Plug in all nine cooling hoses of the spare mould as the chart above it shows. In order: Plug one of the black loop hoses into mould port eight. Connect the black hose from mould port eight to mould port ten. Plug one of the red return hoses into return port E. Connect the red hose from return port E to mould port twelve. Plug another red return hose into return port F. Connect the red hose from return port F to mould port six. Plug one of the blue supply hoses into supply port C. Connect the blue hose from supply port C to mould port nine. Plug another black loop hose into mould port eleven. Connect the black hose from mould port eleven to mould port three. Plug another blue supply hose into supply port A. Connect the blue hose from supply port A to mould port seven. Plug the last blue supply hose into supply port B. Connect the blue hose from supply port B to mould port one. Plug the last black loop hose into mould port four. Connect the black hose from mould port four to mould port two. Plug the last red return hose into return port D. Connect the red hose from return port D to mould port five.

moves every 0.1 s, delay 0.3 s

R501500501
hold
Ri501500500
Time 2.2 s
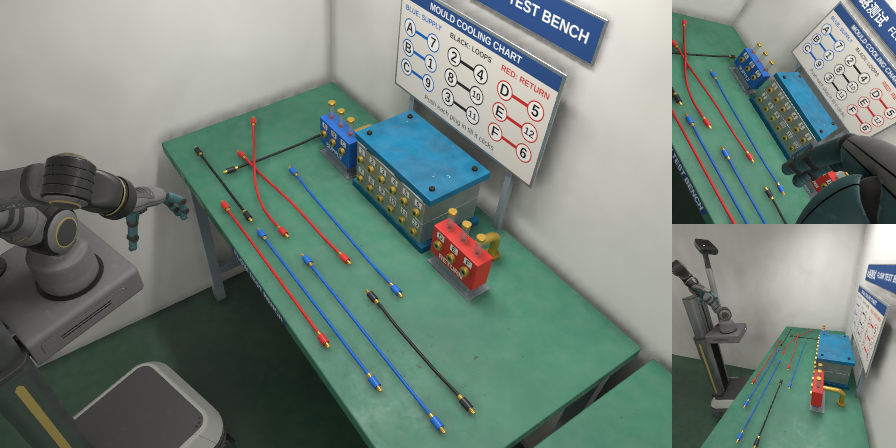C546 R421681421500600500566500575081t513490603i520589604m505590605e342670426

Rm501500500
Ri502500500m502500500
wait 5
B503498497
B512492489
B523485479
B534477470
B542471462
B548467456
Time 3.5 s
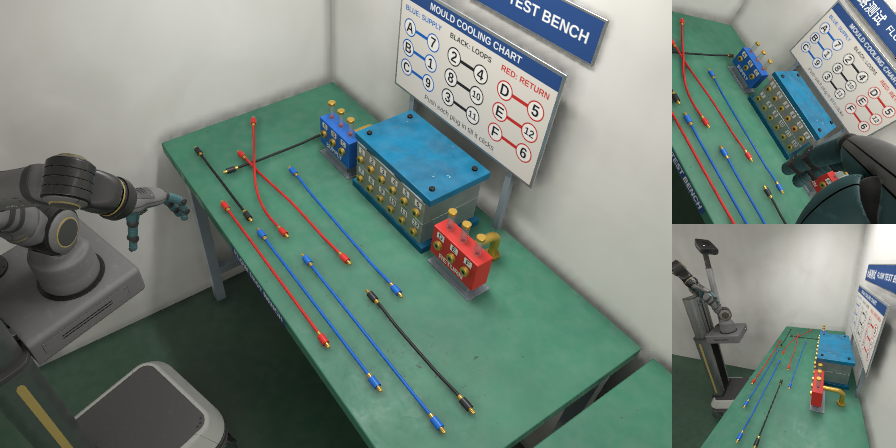C546 R422681421500600500566499575081t513490603i520589604m505590605e344670427

B550466454
B550466454
B546468457
B540472462
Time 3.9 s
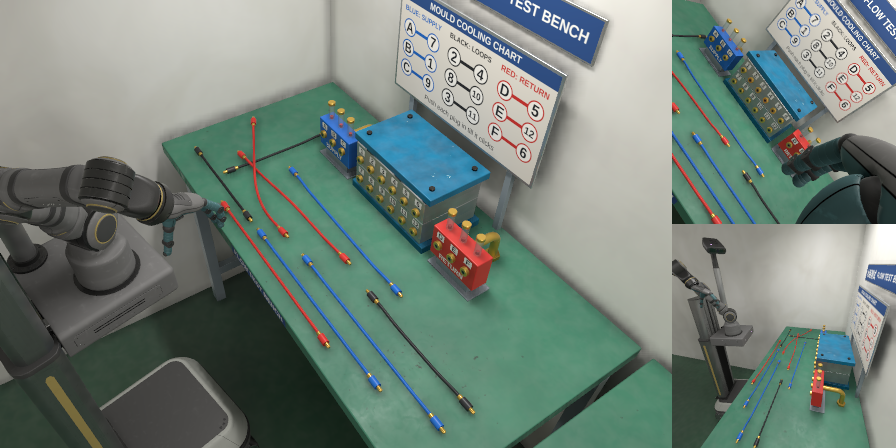C546 R440681416500600500575500567081t513490603i520589604m505590605e362670431

B532478470
B523485480
B511493491
hold
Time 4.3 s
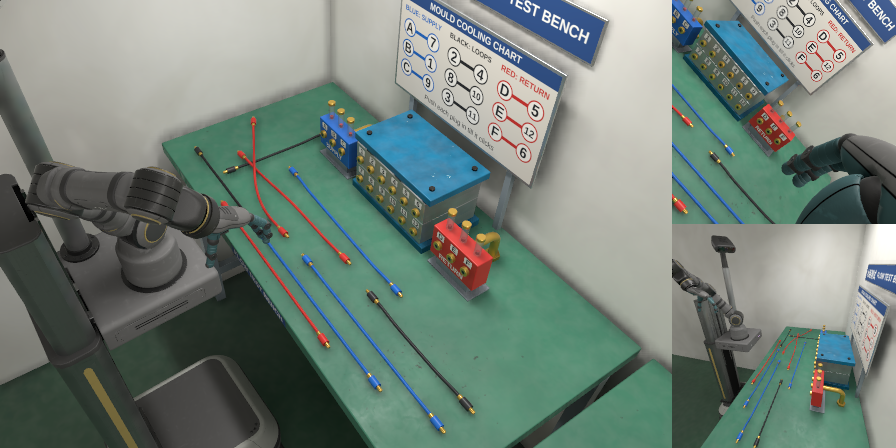C546 R457681409500600500582500557081t513490603i520589604m505590605e382670433

hold
hold
hold
hold
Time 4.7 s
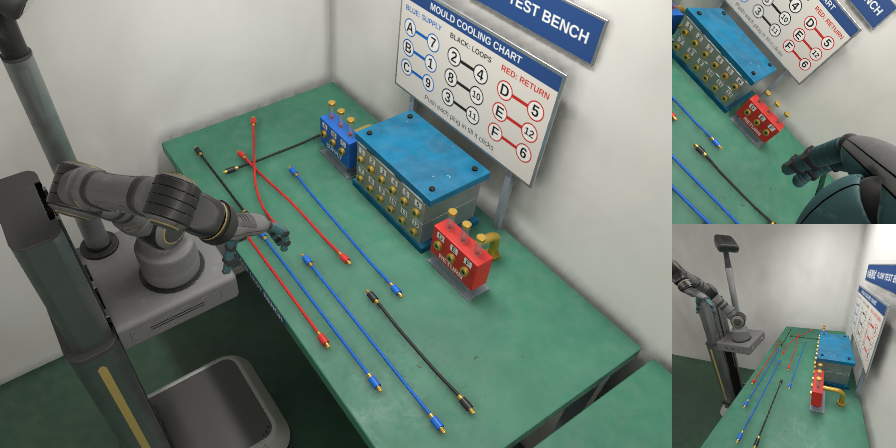C546 R464681405500600500585500553081t513490603i520589604m505590605e388670433

hold
R508512507501500501500t500501500i500496501m500498500
R516525514503500501500t500507501i500490501m500493500
R524538521504500502500t500512501i500486501m500488500
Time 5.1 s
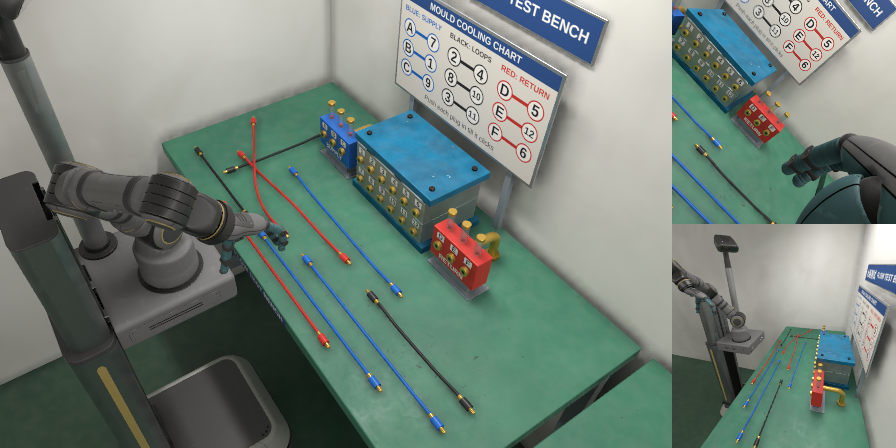C546 R463681405500600500585500553081t513490603i520589604m505590605e388670433

R528544525505500502500t500515501i500488500m500488500
R530548527506500502500t500513500i500489500m500488500
R530549527507500502500t500512500i500489500m500488500
R530550527507500502500t500512500i500489500m500488500
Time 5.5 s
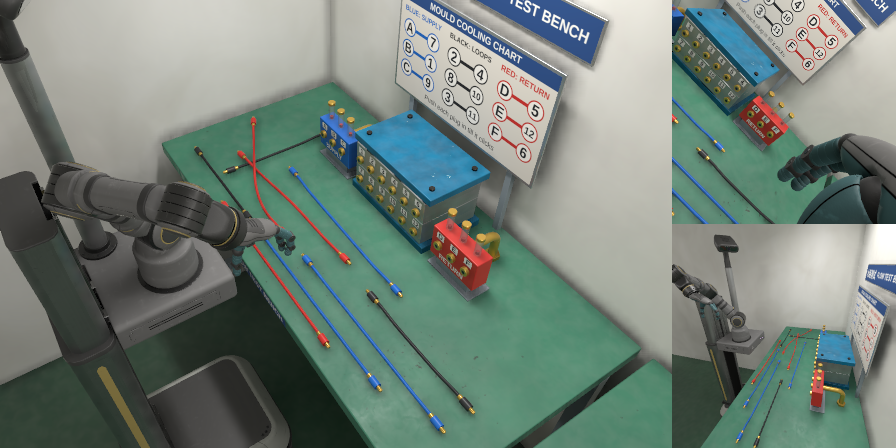C546 R467689409499600503585499553072t513496604i520579606m505583605e387670433

R530550527507500502500t500512500i500493500m500488500
R531550527507500502500t500504500i500494500m500495500
R531550527508500502500t500503500m500495500
R531550527508500502500t500502499i500497499m500498499
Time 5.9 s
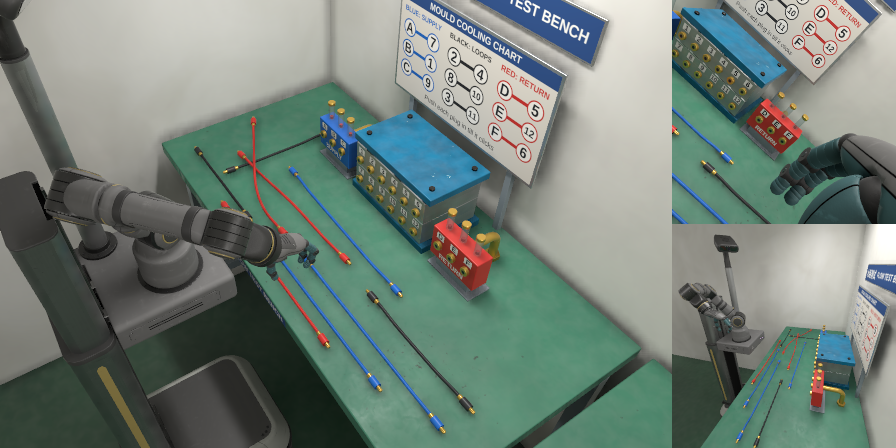C546 R478706419496599511585498553043t513511605i520565606m505568605e389671430

R530550527507499502500t501517496i499491498m500491497
R530550527507499502500t500502500i500498500m500499500
R531550527507500502500t501513497i499494499m500493499
R531550527507500502500t499493502i501504501m500503502
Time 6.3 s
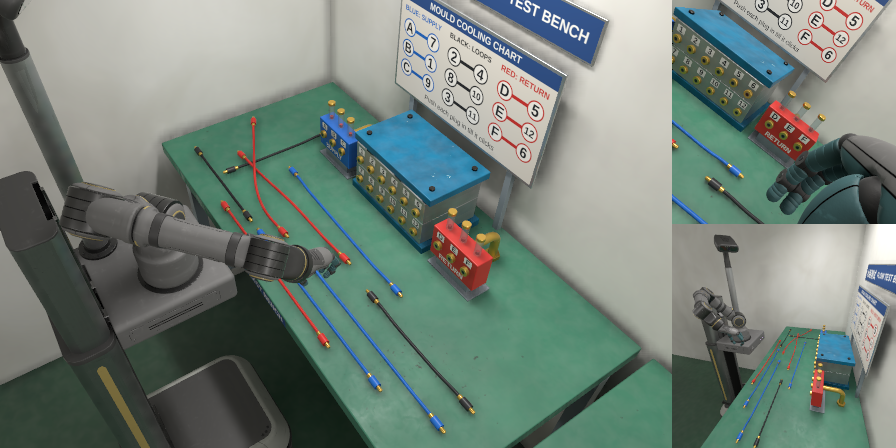C546 R488724429493598521584495553030t513518605i520559605m505561605e397675424

R531550527507500502500
R530550527507500502500i501505501m500504501
R531550527507500502500
R531550526507499502500
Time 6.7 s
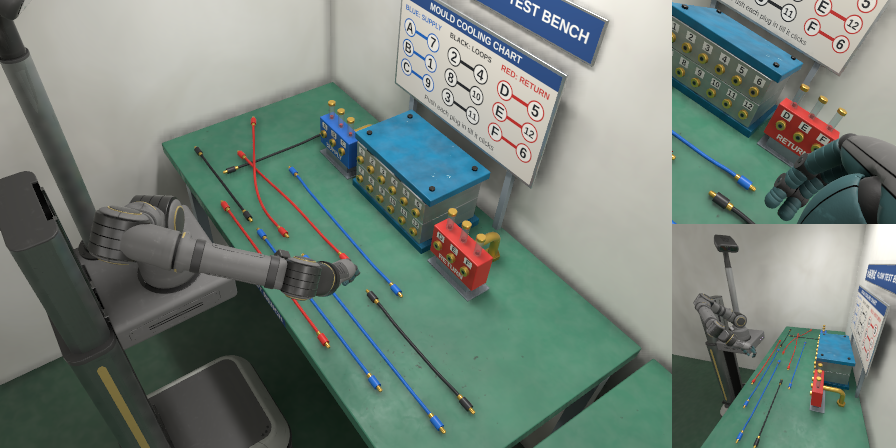C546 R499742438489595530584493554014t513528603i519554605m505555604e408682417

R531550527507499502500
R530551527506500502500
R529550526505500502500
R526544523504500501500
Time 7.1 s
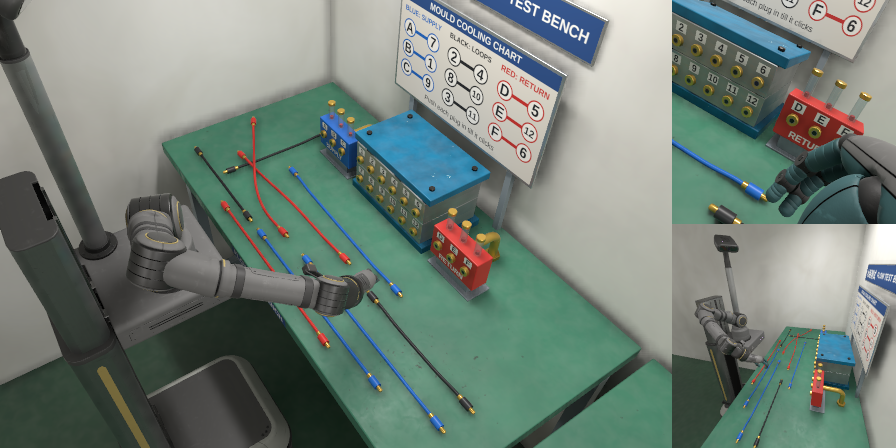C546 R510760448486591538584490553027t512519605i520559605m505559605e422695413

R521536519503500501500
R513522512
hold
hold
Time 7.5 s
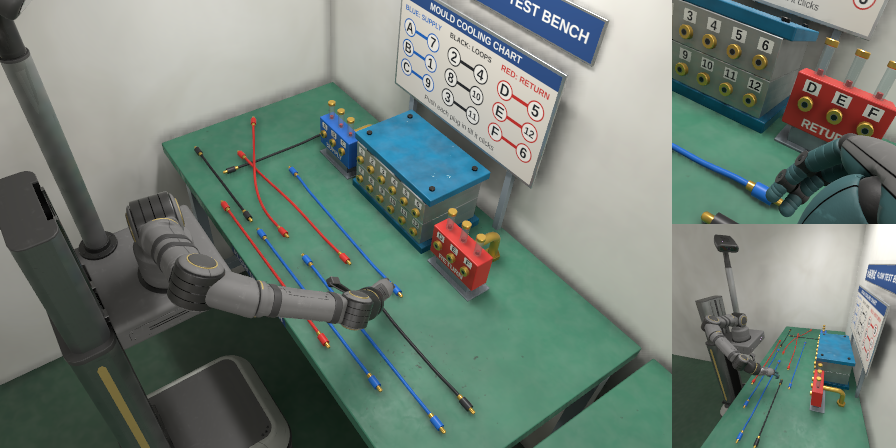C546 R520778457483588545584489554027t512519605i520559606m505559605e436710414

hold
hold
hold
R501499500
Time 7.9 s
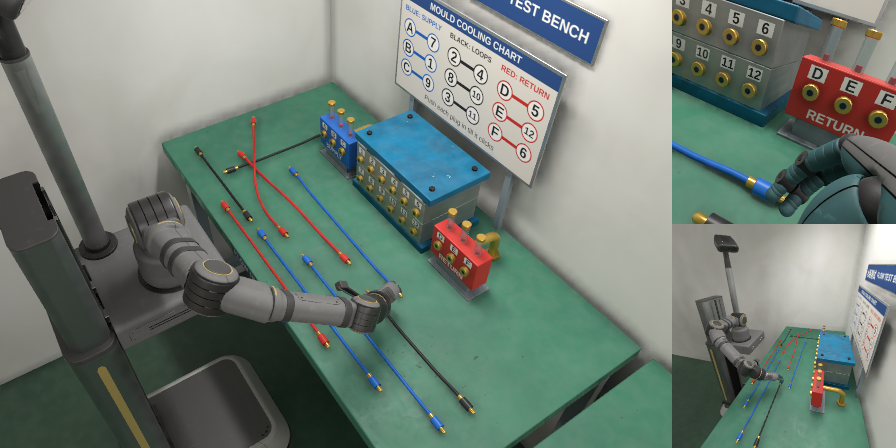C546 R523783460483587546584488553027t512519605i520559606m505559605e440714415

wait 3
R500506505501499500500
R499513509
R498519512501498500500
R497521513e505509503
R497519512e505504504
